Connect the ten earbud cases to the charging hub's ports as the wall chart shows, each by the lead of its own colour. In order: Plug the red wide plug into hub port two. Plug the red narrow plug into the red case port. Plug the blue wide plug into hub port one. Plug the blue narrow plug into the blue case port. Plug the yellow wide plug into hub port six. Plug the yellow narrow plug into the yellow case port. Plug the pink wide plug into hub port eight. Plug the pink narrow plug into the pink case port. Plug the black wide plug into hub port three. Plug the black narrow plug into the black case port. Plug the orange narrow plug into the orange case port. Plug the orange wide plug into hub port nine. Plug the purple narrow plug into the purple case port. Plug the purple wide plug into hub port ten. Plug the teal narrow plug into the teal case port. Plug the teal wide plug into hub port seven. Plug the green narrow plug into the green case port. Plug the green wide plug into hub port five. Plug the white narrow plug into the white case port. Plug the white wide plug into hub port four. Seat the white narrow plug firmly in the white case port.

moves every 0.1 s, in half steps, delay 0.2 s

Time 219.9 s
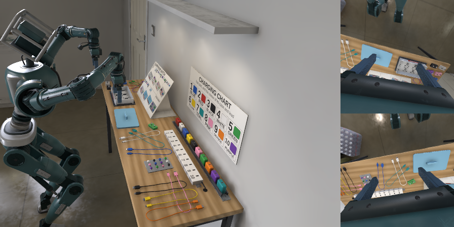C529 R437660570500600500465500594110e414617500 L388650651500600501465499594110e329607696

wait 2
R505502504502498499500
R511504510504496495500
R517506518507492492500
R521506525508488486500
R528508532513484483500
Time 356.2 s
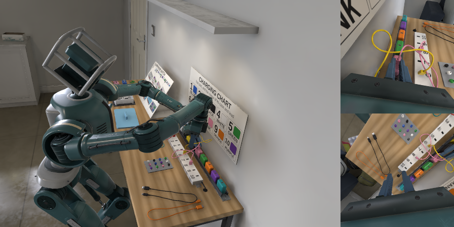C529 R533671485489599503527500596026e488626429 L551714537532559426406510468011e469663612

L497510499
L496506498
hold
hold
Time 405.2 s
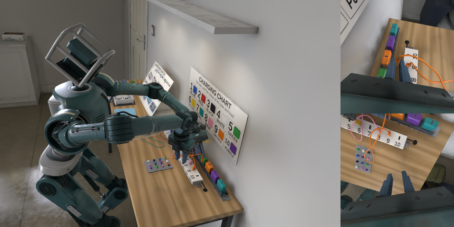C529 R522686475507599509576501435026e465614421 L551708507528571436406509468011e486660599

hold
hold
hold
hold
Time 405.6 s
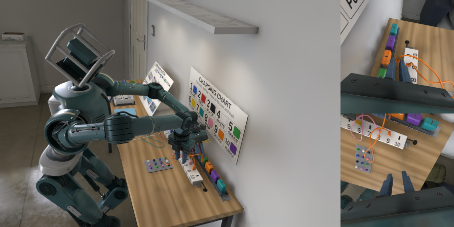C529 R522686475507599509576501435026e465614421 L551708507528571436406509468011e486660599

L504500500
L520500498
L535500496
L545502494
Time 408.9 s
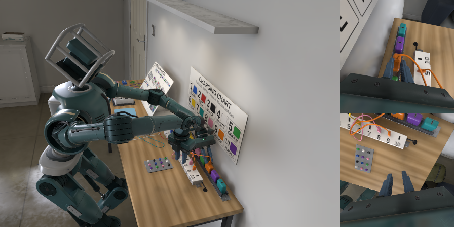C529 R523687475507599509576501435026e465614420 L561714506527571435405508469021e488665588

hold
hold
hold
R484516477494496506500 L489472513502498499500
R469530451487492510500e492518475 L477442525504492502500
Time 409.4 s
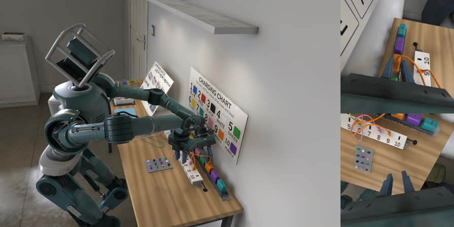C529 R522686475507599509576501435026e465614421 L561713506527571436405508469021e488664588

R454542429479486515500e494528469 L468426525511476507500
R448546419471482522500e497534471 L461430513520460514500
R447546417471482522500e497530474 L455436517524450518500
R451544424475486517500e492532470 L447444536526442524500
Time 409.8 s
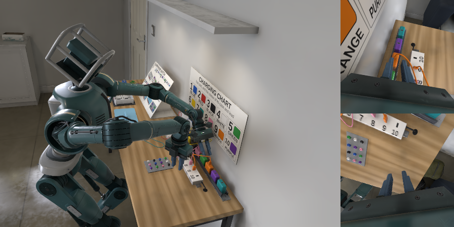C529 R515693464498600498580500441026e464618415 L556702510532576443409508459021e487651596

R466532446483492510500e492528475 L438456560525438527500
R483514475 L431468580523438531500
R497502495 L426478599520438535500
L424482612517438537500
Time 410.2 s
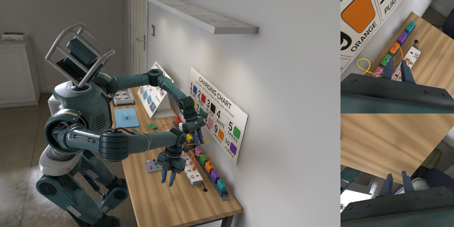C529 R507701451489598482585500447026e463624410 L544691519536589473432505426021e485633599

L422486617512442537500
L420490621510446536500
L421494623505452532500
L424494623503456529500
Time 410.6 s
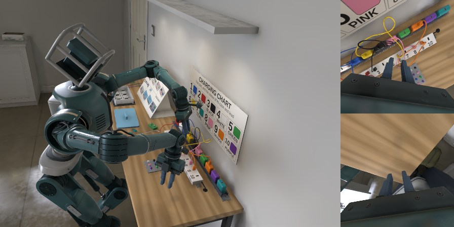C529 R507701451489598482585500447026e463624410 L529687542521598495468502405021e478628611

L432496614500466523500
L441498597499478519500e438506569
L460500567500488512500
L482500529
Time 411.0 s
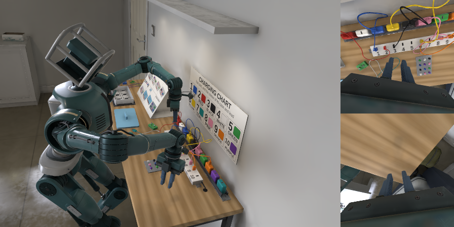C529 R507701451489598482585500447026e463624410 L514686566504600500496500400021e465629628

L497502506499498503500
L500502500
L500500500
hold
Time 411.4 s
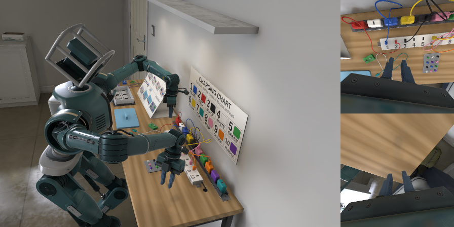C529 R507701451489598482585500447026e462624410 L510686572501600500500500400021e462630631

B499502501
B499505502
B498508503
B497511503
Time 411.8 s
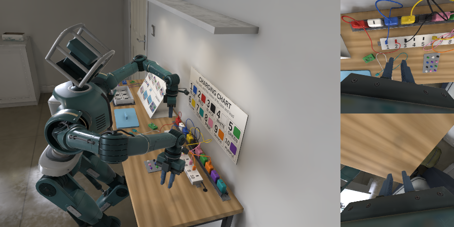C529 R507701452489598482585500448026e463624411 L510686573500600500500500400021e462630632

B496513504
B495515505
B494518507
B494520508
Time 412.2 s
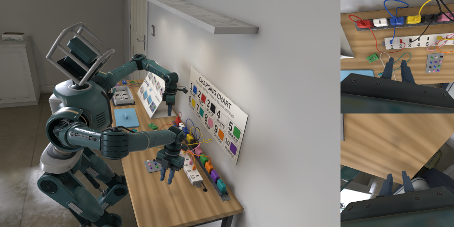C529 R506701458489598482586500449026e462624417 L508686580500600500501500400021e459630638

B493523508
B492525508
B492527509
B491528511
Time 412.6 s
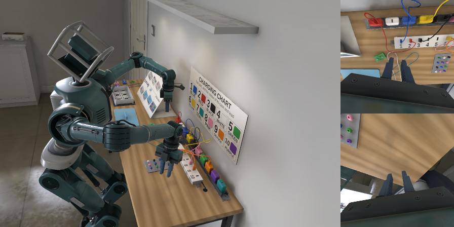C529 R505701470489598482587500450026e462624428 L504686592500600500504500400021e454630648

B491530511
B490532511
B489534512
B489535513
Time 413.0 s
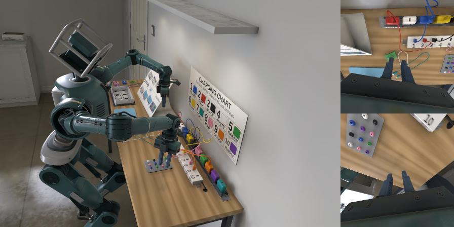C529 R503701486490598481588500453026e462624443 L498686608500600500507500400021e447630663

B489537513
B488538513
B487539514
B487540515
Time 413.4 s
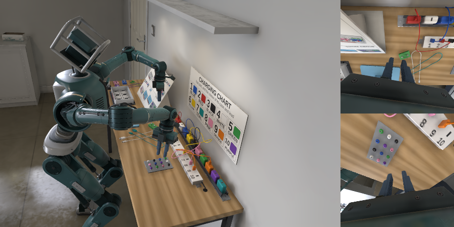C529 R500701506490598481590500457026e460624461 L491686627500600500511500401021e437630680

B488541515
B488541514
B487541514
B486541515
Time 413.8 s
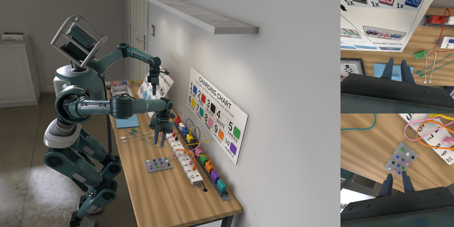C529 R496701527491598480592500461026e458624481 L481686648500600500515500401021e425630699

B486542515
B487542515
B487541515
B487541515
